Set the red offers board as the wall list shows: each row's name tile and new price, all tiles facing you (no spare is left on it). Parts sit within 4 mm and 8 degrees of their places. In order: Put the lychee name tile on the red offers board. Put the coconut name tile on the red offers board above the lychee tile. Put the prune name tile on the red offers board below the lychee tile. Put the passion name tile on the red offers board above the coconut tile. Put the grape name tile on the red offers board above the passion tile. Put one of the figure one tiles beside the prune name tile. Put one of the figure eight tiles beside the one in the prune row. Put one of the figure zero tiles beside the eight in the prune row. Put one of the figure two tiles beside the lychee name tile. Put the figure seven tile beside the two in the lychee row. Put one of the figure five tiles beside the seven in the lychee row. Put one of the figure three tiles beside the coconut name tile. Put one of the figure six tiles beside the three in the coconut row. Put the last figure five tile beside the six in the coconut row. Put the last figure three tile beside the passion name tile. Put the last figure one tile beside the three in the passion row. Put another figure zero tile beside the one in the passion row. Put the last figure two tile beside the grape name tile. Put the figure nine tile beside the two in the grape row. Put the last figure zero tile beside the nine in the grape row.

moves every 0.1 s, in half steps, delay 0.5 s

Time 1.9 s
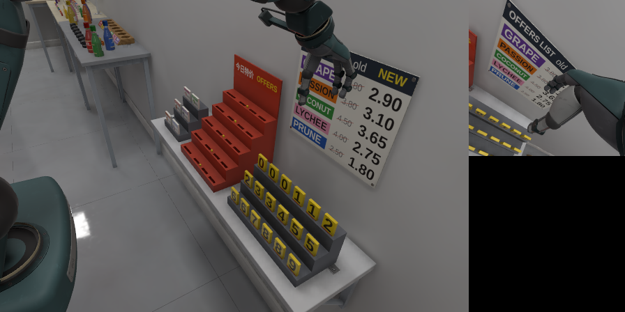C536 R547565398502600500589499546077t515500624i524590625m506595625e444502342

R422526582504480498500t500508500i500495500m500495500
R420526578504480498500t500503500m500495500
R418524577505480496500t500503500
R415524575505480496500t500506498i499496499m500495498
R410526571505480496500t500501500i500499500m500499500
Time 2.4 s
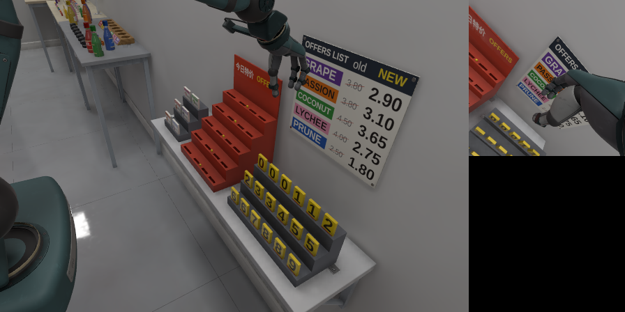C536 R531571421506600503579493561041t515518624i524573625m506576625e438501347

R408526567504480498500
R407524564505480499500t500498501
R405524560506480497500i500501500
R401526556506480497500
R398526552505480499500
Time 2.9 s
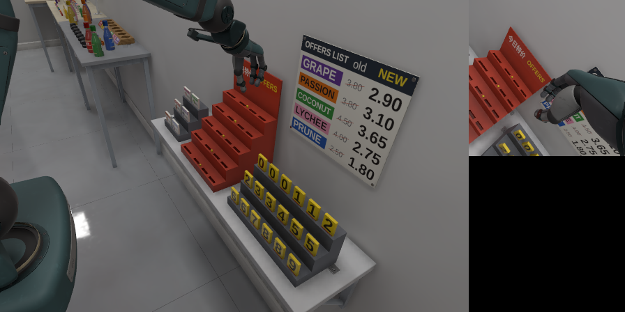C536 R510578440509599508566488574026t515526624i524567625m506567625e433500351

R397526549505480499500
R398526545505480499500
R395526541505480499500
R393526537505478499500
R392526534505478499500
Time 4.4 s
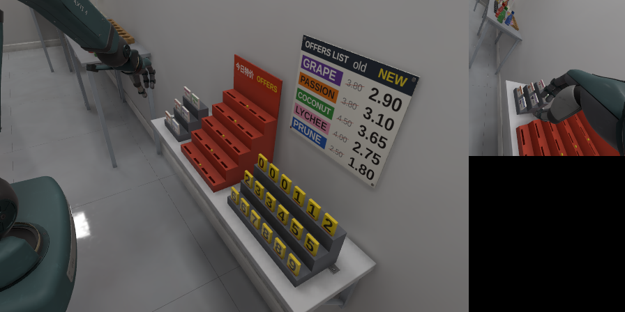C536 R432599473505596526516473595027t515526625i524568625m506567625e416502363

R388526486506480501500
R390526482506478501500
R390526478506478501500
R391528473505478503500
R393526470505480503500
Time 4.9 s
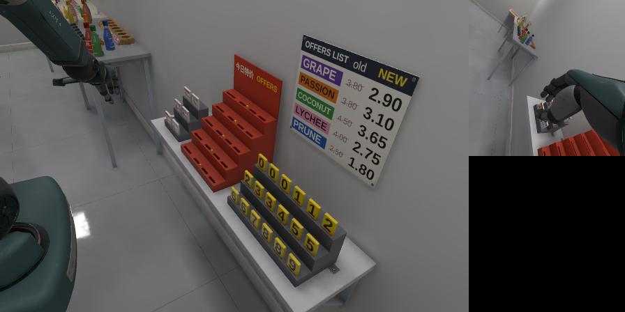C536 R404605474500595532498468595027t515526625i524568625m506567625e409503366

R396526465505480503500
R396526460505478503500
R397526459505478503500
R410524459503482502500
R428518465503484502500
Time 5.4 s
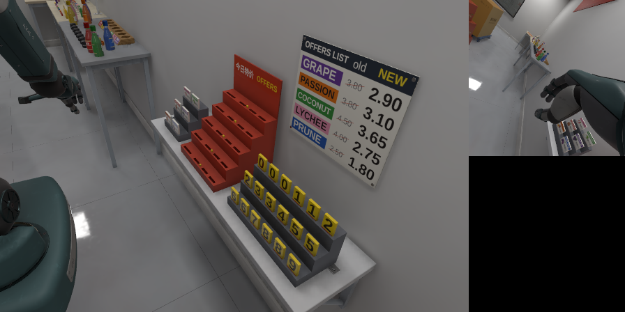C536 R376612469493593536480463591027t515526625i524568625m506567625e400506370

R454512476
R477506489502496501500
hold
hold
hold
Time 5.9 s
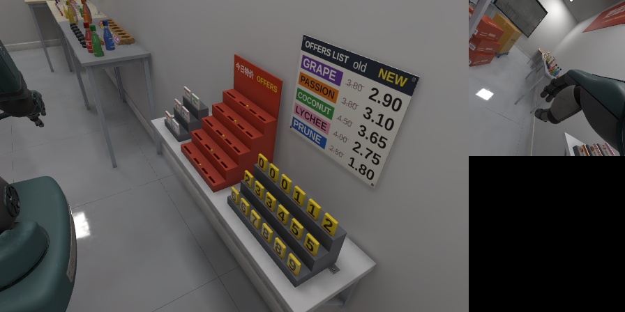C536 R350619459485591538465459584027t515526625i524568625m506567625e390509372

hold
hold
B500500496
R500498500500500500500 B501500489
B502500481
B502500473
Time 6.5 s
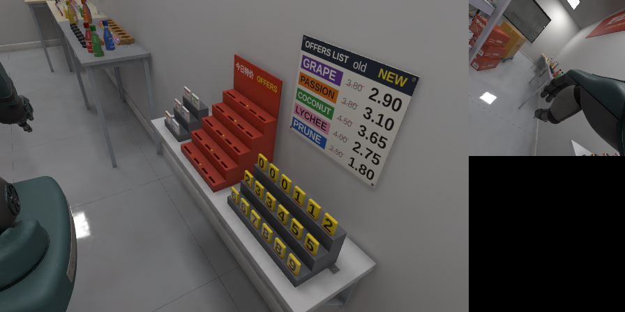C536 R344621456482591539461457582027t515526625i524568625m506567625e388510372

R503500499 B503500466
B503500459
R503500499 B504500453
B505500447
B505500441
B505500436
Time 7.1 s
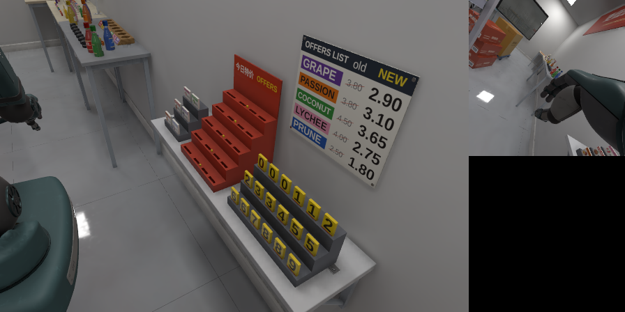C536 R351621459484591539465458584027t515526625i524568625m506567625e391510372

B506500431
B507500426
R504500500 B507500422
B507499419
B507499417
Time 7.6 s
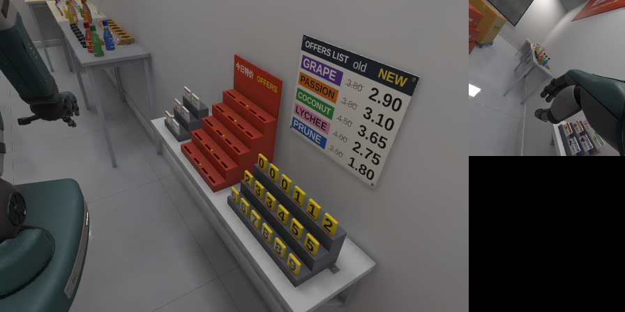C536 R379621465491591542481458588027t515526625i524568625m506567625e403510373

B507499415
B507499414
B507499413
B508499413
B508499413
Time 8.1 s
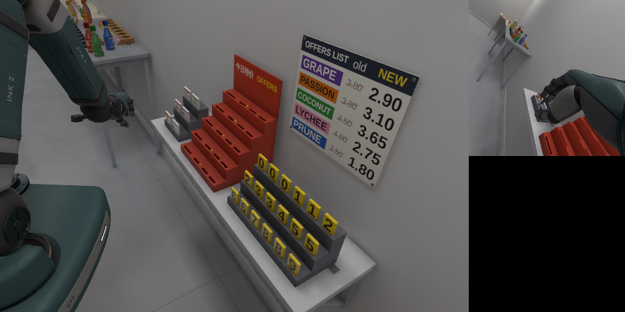C536 R423621465503591542505458590027t515526625i524568625m506567625e420510371

B507499415
B507499417
R498498499500500500500 B507499420
B507499423
B506499427
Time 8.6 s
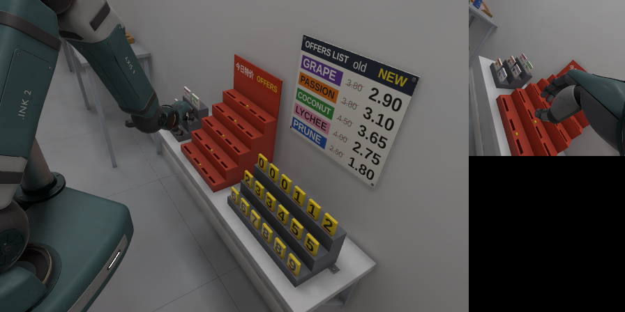C536 R470621451516591539533458584027t515526625i524568625m506567625e439510362

B505499432
R500500500 B505499436
R500500500 B505499442
B505499448
B504499455
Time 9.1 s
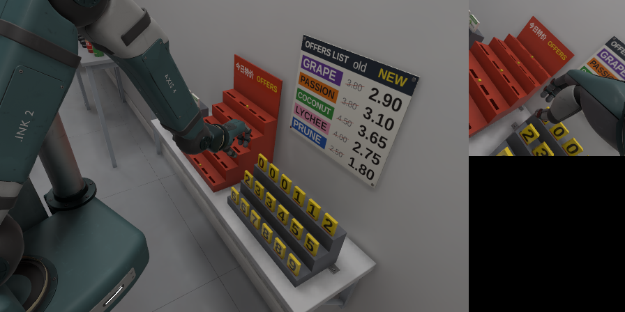C536 R510621423527591533557458570027t515526625i524568625m506567625e453510348

R499500502 B503499461
B502499468
B502499474
B501500482
R497500501 B501500490
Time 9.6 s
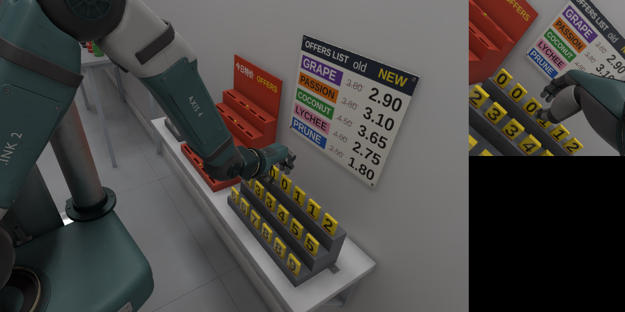C536 R533621396533591526571458556027t515526625i524568625m506567625e461510335

hold
hold
hold
hold
B496500500
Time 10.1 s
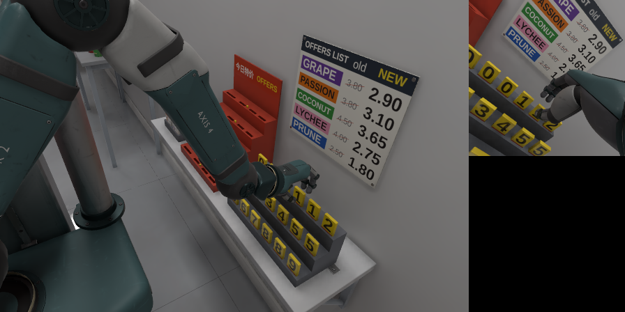C536 R542621381536591522577458548027t515526625i524568625m506567625e464510328

B489500500
B482500499
B476500498
B470500497
B464500496
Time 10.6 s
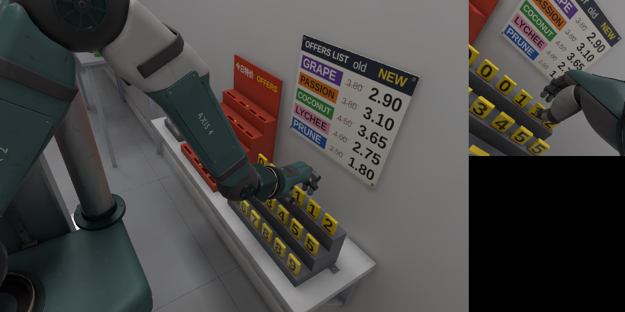C536 R542621381536591522577458547027t515526625i524568625m506567625e464510328

B458500496
B453501497
B448501498
B443500500
B439500501
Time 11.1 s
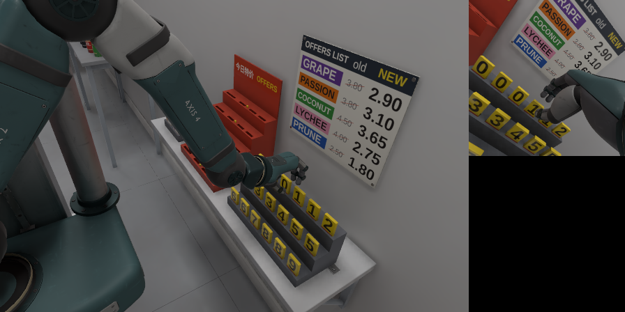C536 R536621391536591522577458548027t515526625i524568625m506567625e459510337

B435500499
B432501499
B429500500
B428500501
B426500500
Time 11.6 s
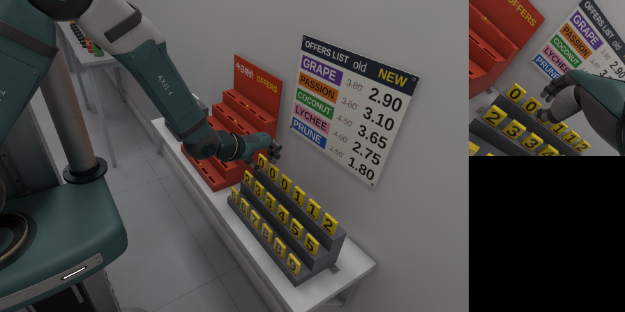C536 R522621413536591522577458547027t515526625i524568625m506567625e445510358

B424500499
B424500500
B424500500
B425500499
B426500499
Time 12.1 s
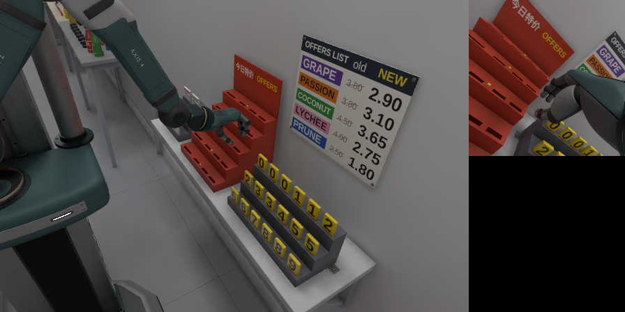C536 R503621445536591522577458547027t515526625i524568625m506567625e427510389

B428500500
B430500500
B433500500
B437500499
B441500500
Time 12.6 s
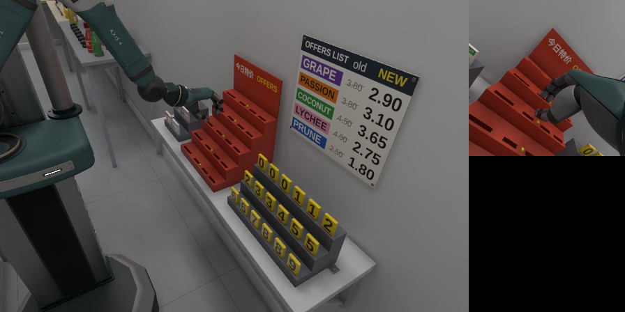C536 R483621478536591522577458547027t515526625i524568625m506567625e406510423

B445500500
B449500500
B454500499
B460500500
B466500500
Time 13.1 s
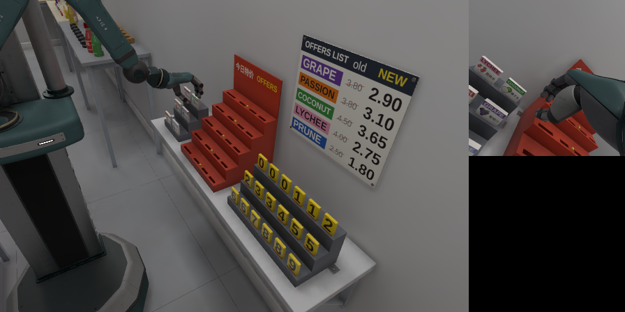C536 R465621508536591522577458547027t515526625i524568625m506567625e387510454

B472500500
B478500500
B485500500
B491500500
hold
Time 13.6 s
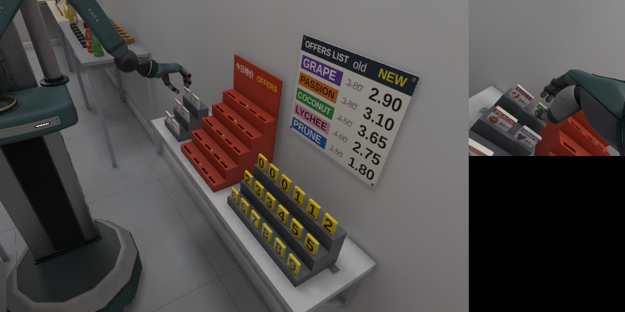C536 R452621529536591522578458547027t515526625i524568625m506567625e374510476

hold
hold
hold
hold
R510504506 B500500500
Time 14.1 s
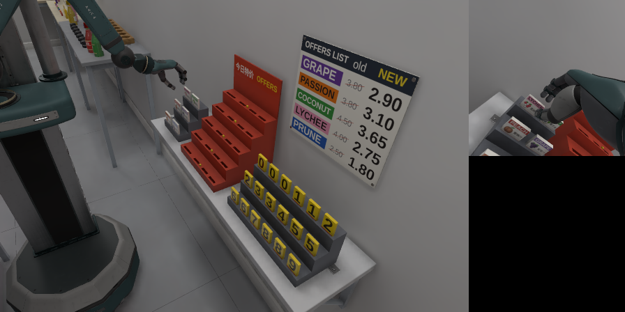C536 R448621537536591522578458547027t515526625i524568625m506567625e369510485

R522510513500500500500
R532518521
R535522523
R525530517500500500500
R512534507
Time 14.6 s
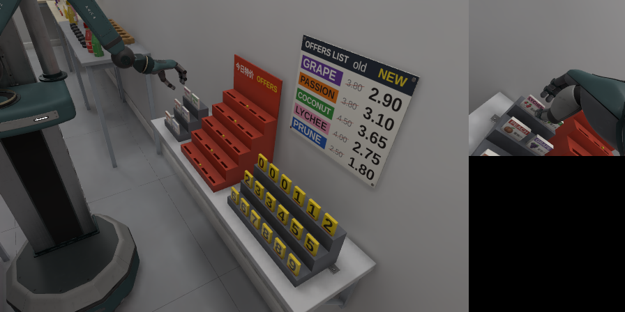C536 R448621537536591522578458547027t515526625i524568625m506567625e369510485

R503534502
R500530500
R498518499
hold
R500500500
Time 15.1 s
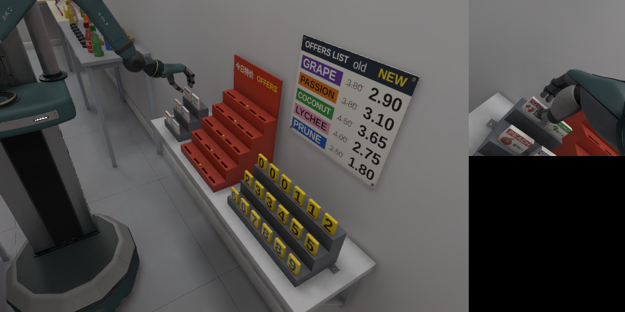C536 R455627541536591522578458547027t515526625i524568625m506567625e375516488

hold
Rt500506500i500495500m500495500
hold
Rt500506500i500495500m500495500
Rt500505500i500495500m500494500
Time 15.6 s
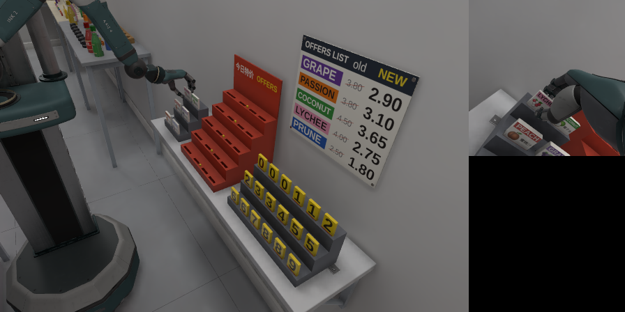C536 R455632541536591522578458547027t515526625i524568625m506567625e378520490

Rt500505500i500495500m500495500
Rt500505500i500495500m500494500
Rt500505500i500495500m500494500
Ri500495500m500494500
Rt500502499i500499499m500498499
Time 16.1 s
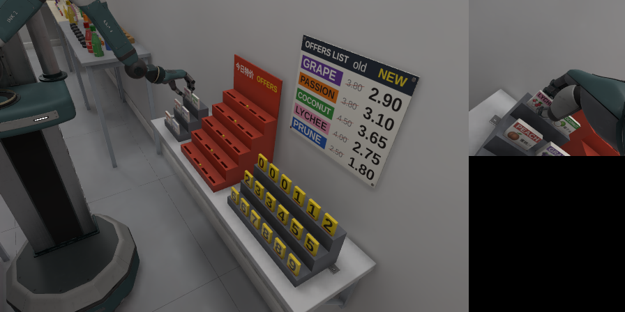C536 R455632542536591522578458547016t515532625i524562625m506562626e378520491

Rt500506498i499498499m500497498
Rt501510496i499496498m500496497
Rt501512496i499495498m500494497
R498496499
R498484499i499495498
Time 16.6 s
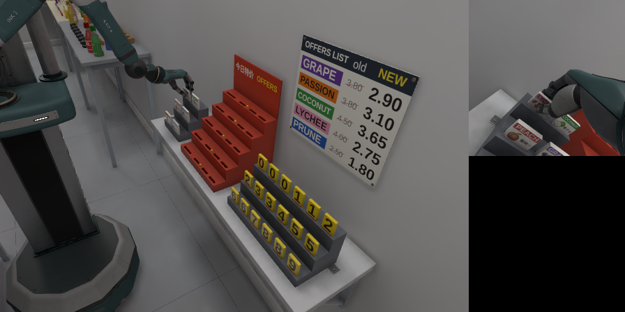C536 R455632542536591522578458547006t515536625i524557626m506556627e378520490

R497472498
R490466494
R484468488499500497500
R477470475499498495500
R477466464496500491500
R494454455496502491500
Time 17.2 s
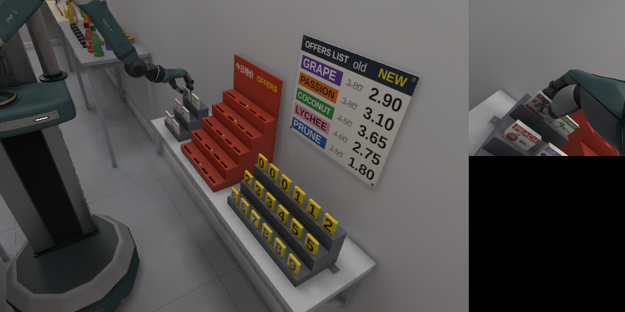C536 R455630541536591522578458547004t515537624i524556625m507556626e377519490

R516446452496506491500
R529456462496506491500
R529474478497504494500
R518490489
hold
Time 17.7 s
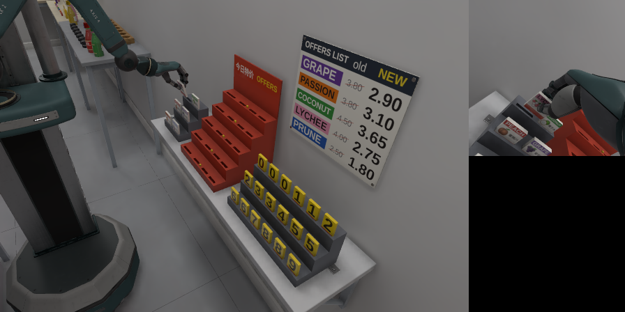C536 R451621535540589520575455548004t515537624i524556625m507556626e371512486

R501498498
hold
hold
hold
B504500500
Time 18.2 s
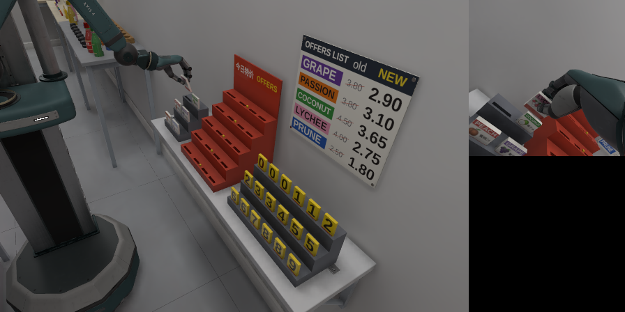C536 R457613529546587517575452546004t515537624i524556625m507556626e368508480

B515500500
B530500500
B544500500
B554500500
B559500500
B558500500
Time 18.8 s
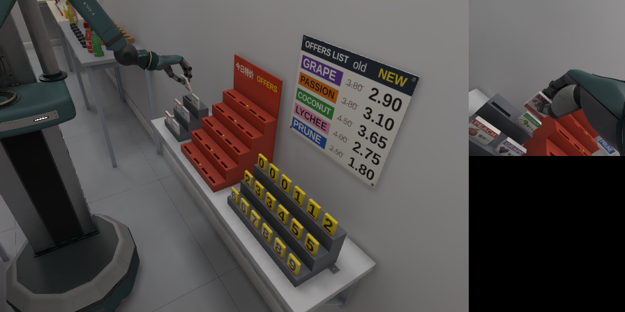C536 R457613528546587517575452546004t515537624i524556625m507556626e368508480

B551500500
B540500500
B526500500
B511500500
hold
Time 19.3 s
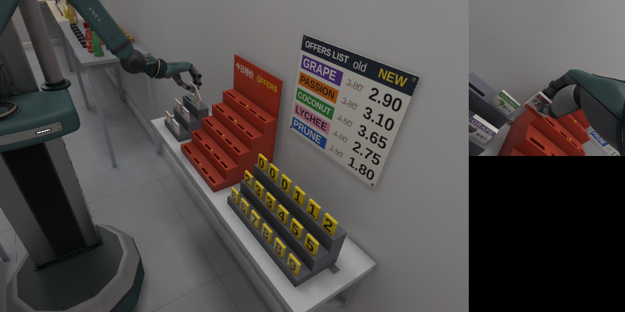C536 R469613508546587517575452546004t515537624i524556625m507556626e380508460

hold
hold
hold
hold
hold
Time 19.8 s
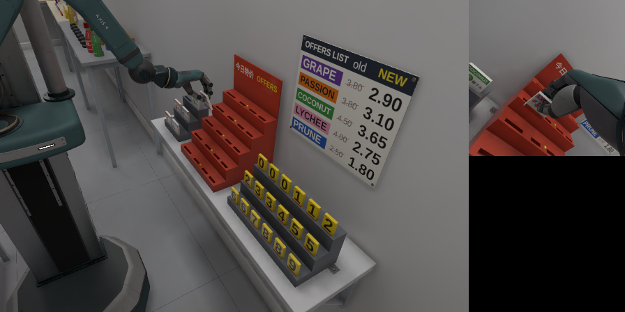C536 R478613492546587517575452546004t515537624i524556625m507556626e390508445

R491512495
R482528487501500498500
R470550480500500496500
R462566473501500494500
R462578473502500492500
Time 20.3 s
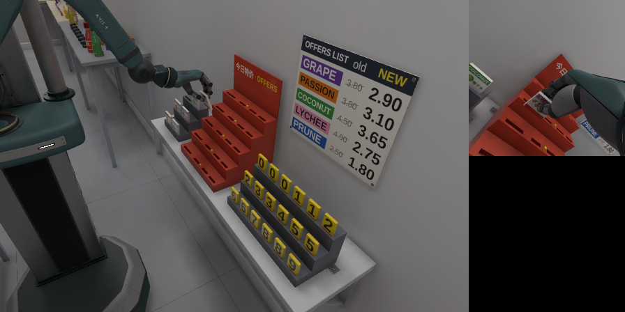C536 R478613493546587517575452546004t515537624i524556625m507556626e389508445

R466578478501500494500
R482566487502500497500
R496546495502500497500
R500524500
hold
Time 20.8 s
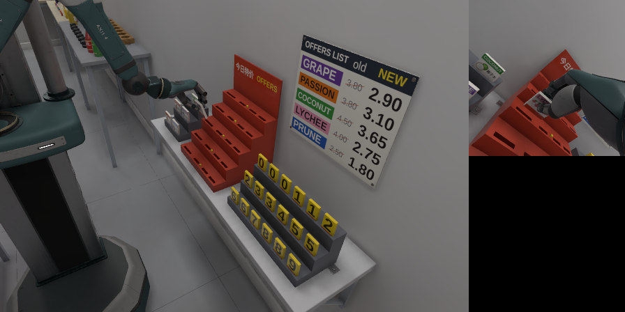C536 R472623489548586517573450546004t515537624i524556625m507556626e394512447

hold
hold
hold
R500506500
R500512500497500501500
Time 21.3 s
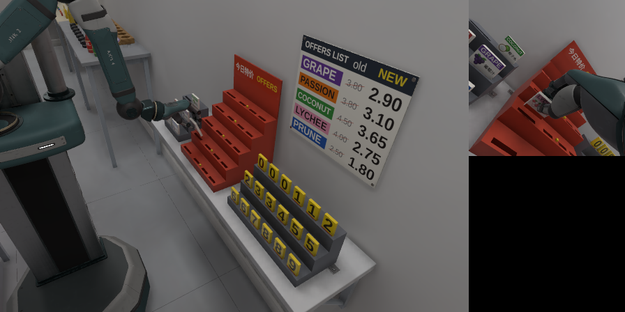C536 R468637486552584518571446545004t515537624i524556625m507556625e404522451

R498514499
R497510498
R493506496
R493504496
R491502495t502511496i499496499m499494497
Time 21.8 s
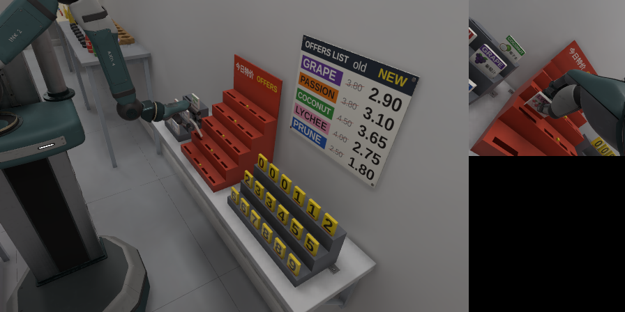C536 R468638486552584518571446545004t515537624i524556625m507556625e404523451

R493502496
R497500501496500507500
R501498505494500515500
R505496507490498517500
R507498508489498519500
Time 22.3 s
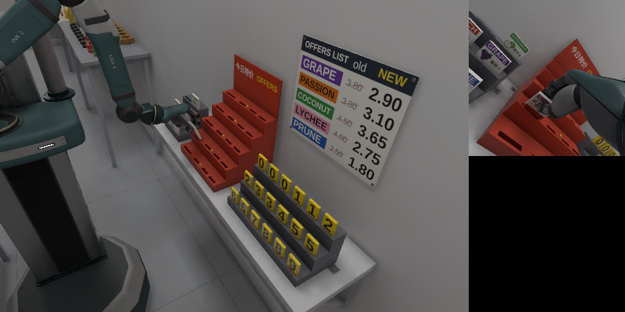C536 R467640486551584518571447545004t515537624i524556625m507556625e405524452

R508502509490498522500
R512504507490500522500
R511506504495502516500t500511497m500496499
R512510503505506507500
R512514500512508495500
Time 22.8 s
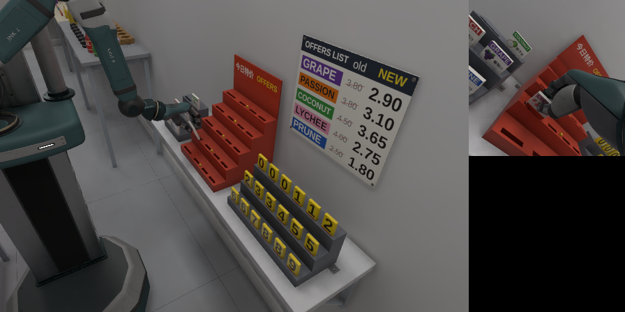C536 R467640486543589513576456549004t516537624i524557625m506555625e403521451

R506514497514506487500
R502508497510504490500
Rm499493497
hold
hold
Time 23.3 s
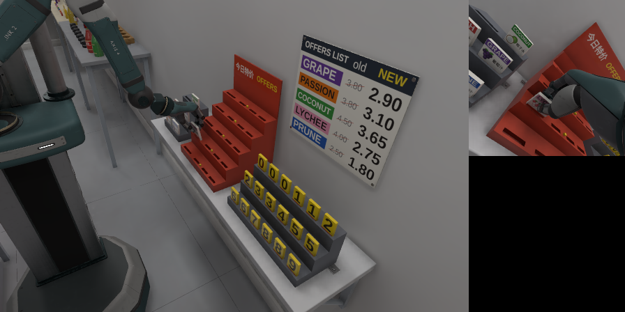C536 R470642488532594510582468548004t515537624i524556625m506556626e401519450

Rt501505498i500498499m500496498
R500500500t501500500i501500500m501500500
R498500499t500498500i500502500m500502500
R497498498t500496500i500504500m500504500
R498486499t500492500i500508500m500509499
R500470500i500507500m500507499
R497458501t500496500i500504500m500504499
